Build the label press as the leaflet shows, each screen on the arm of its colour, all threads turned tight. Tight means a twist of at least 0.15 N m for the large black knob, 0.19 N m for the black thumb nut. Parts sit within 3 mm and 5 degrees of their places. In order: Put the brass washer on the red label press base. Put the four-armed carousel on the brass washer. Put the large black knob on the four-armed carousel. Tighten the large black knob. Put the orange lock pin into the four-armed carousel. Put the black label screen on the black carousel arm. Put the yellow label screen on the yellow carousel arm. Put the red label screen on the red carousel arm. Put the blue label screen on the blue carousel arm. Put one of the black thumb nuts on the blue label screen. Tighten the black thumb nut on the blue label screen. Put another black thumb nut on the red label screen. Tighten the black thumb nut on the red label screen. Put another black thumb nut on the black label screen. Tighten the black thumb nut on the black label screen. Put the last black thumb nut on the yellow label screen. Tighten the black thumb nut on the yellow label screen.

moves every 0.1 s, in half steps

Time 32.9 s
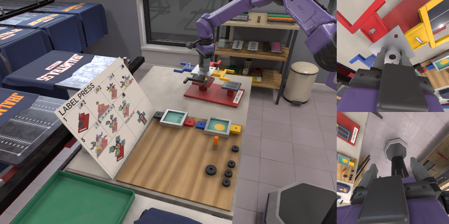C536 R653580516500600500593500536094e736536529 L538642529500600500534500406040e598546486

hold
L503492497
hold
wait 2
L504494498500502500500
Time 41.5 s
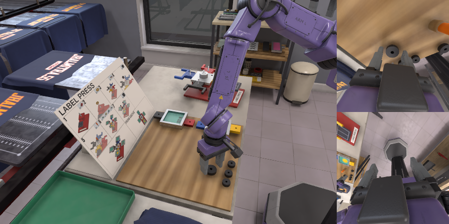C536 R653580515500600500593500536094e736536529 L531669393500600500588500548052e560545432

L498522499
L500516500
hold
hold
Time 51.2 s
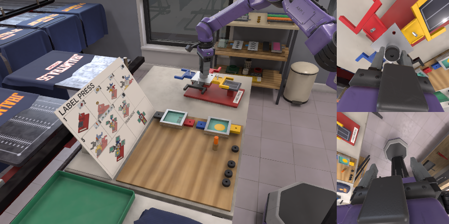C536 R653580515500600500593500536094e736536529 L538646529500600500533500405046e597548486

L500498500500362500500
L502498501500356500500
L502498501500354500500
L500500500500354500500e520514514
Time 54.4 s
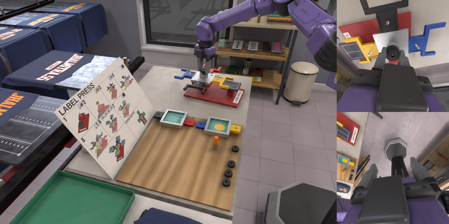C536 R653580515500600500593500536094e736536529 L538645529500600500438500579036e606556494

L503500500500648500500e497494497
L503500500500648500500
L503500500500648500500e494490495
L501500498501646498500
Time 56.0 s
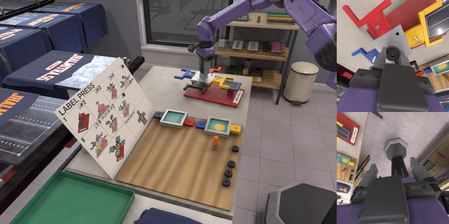C536 R654580515500600500593500536094e736536529 L539645529500600500532500405036e598548487

L497500497500594500500e485492490
L498500499500534500500
L498500499500474500510
L498500499498416499500
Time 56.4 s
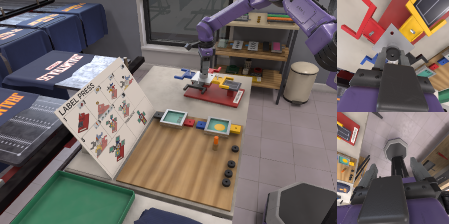C536 R654580515500600500593500536094e736535529 L539645529500600500516501401045e597547486

L498500499498380499500e520514514
L500500500500360500500
L500498500500354500500
L501498498500352500500e521516515
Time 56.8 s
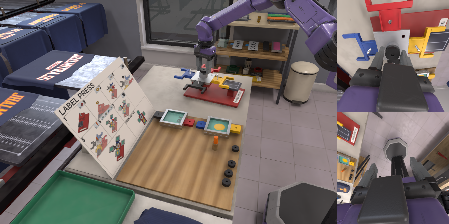C536 R653580515500600500593500536094e736536529 L538645529500600500576500435046e600549489

L501500498500352500500
L500500500500354500500
L500500500500354500500
L500500500500354500500e514516512
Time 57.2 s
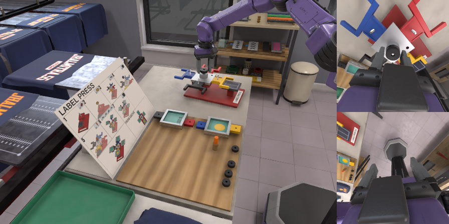C536 R653580515500600500593500536094e736536529 L538645529500600500596500526046e603551491

L502500501500354500500
L500500500500354500500
L500500500500354500500e511514509
L500500500500352500500
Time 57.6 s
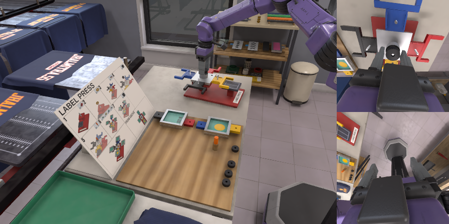C536 R654580515500600500593500536094e736536529 L538645529500600500542500591046e605554492

L500500500501352498500
L500500500501352498500e508510507
L500500500500354500500
L500500500500354500500
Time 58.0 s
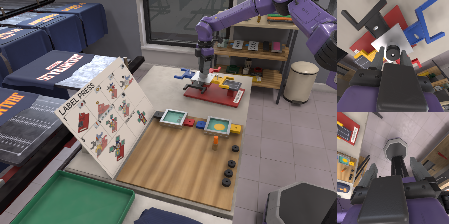C536 R653580515500600500593500536094e736535529 L538645529500600500457500590046e606556494

L502500501500354500500e509510505
L500500500500352500500
L501500498500356500500
L500500500500374500500e507508504
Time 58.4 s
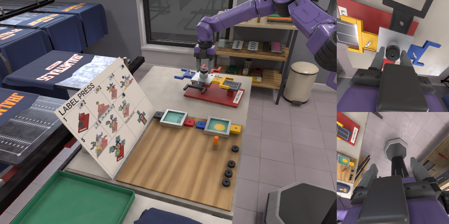C536 R654580515500600500593500536094e736536529 L538645529500600500407500536046e607557494

L500500500500406500500
L500500500500466500500
L500498500500526500460
L500500500500584500460
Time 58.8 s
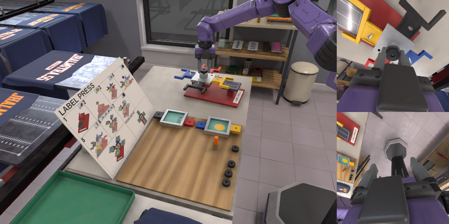C536 R653580515500600500593500536094e736536529 L538645529500600500400500510036e608558495

L500500500500620500463e497496497
L500500500500640500500
L501500498500646500500
L501500498500648500500e495490496
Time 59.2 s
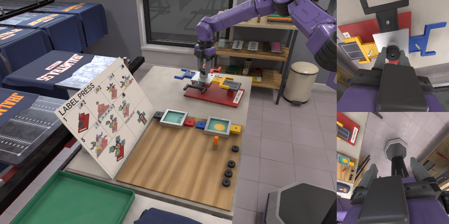C536 R653580515500600500593500536094e736536529 L538645529500600500438500579036e607557494

L501500498500648500500
L501500498500648500500e495494496
L501500498500646500500
L501500498500646500500
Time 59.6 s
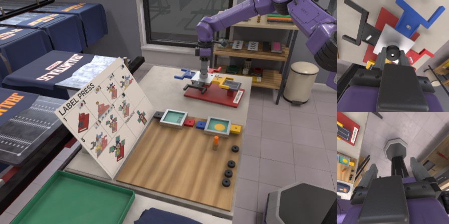C536 R653580515500600500593500536094e736536529 L538645529500600500521500598036e606555493

L501500498500646500500e492488493
L501500498500648500500
L501500498500648500500e491490495
L501500498500648500500
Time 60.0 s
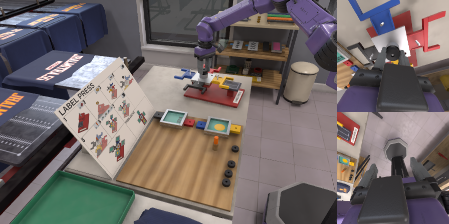C536 R653580515500600500593500536094e736536529 L538646529500600500588500547036e604553492

L501500498500646500500e488490492
L501500498498646499500
L500500497498646499500
L500500497500648500500e484486488
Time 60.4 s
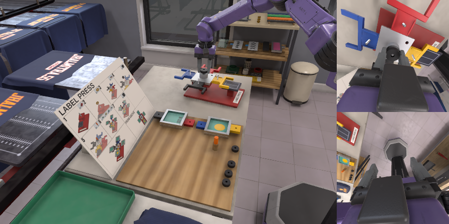C536 R654580515500600500593500536094e736536529 L538646529500600500596500473036e601551490

L500500497500648500500
L500500497500648500500
L500500497498644499500e480488486
L500498497498624499500
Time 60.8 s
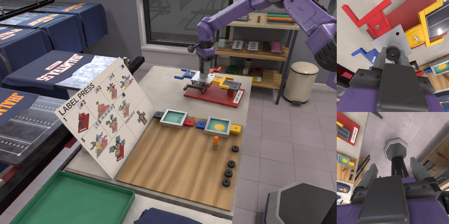C536 R654580515500600500593500536094e736536529 L539646529500600500532500405036e598548488

L500498497500600500500
L500498497500562500500
hold
hold
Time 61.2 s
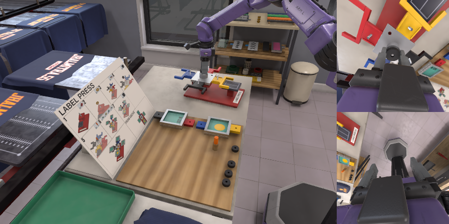C536 R653580515500600500593500536094e736536529 L539646529500600500497500400036e596547486

hold
hold
L498498499500472500510
L498498499500442500500
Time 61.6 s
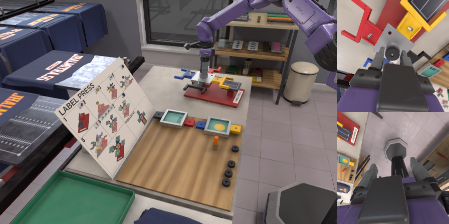C536 R653580515500600500593500536094e736535529 L538645529500600500503500400046e596547486

L500500500500402500500e520514514
L500500500498376499500
L502500501498360499500
L502498501500356500500e521514515
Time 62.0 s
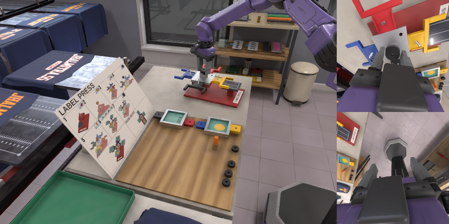C536 R653580515500600500593500536094e736536529 L538645529500600500568500427046e599549488

L503500500500354500500
L501500498500352500500
L500500500500352500500e517516514
L500500500500352500500
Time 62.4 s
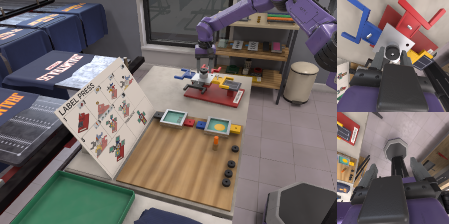C536 R653580515500600500593500536094e736536529 L538645529500600500600500506046e602551490

L500500500500354500500
L500500500500354500500e511514509
L500500500500354500500
L500500500500352500500e511516509
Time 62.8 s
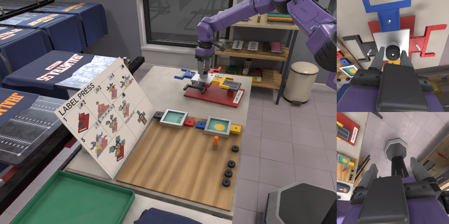C536 R654580515500600500593500536094e736536529 L538646529500600500560500580046e605554492

L500500500500352500500
L500500500501352498500e509512508
L500500500500354500500
L500500500500354500500
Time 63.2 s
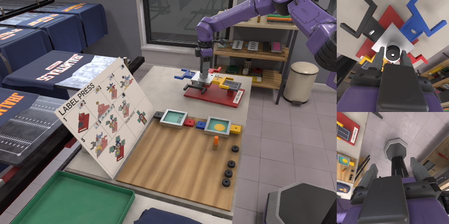C536 R653580515500600500593500536094e736535529 L538645529500600500477500597046e606556494

L500500500500354500500e509510505
L500500500500352500500
L500500500500352500500
L502500501500356500500e507508504
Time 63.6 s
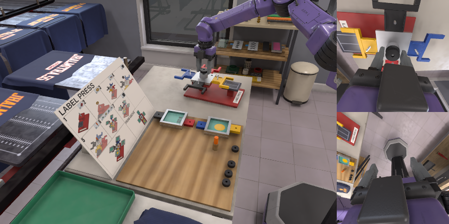C536 R654580515500600500593500536094e736536529 L538646529500600500411500545046e607557494

L502500501500376500500
L500500500500404500500
L500498500500464500500
L498500499500524500460e503500500
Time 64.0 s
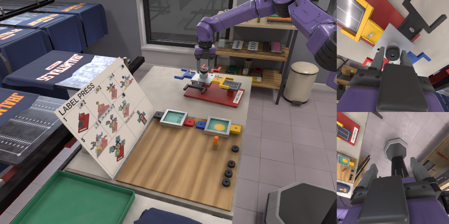C536 R654580515500600500593500536094e736536529 L538646529500600500400500499044e607558495

L500500500500582500460
L500500500502618501464
L500500500502636501500e497494497
L501500498500642500500
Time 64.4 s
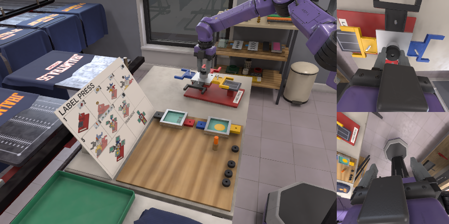C536 R653580515500600500593500536094e736535529 L538646529500600500421500561036e607557494

L501500498500642500500
L501500498500642500500e495492496
L501500498500642500500
L501500498500642500500
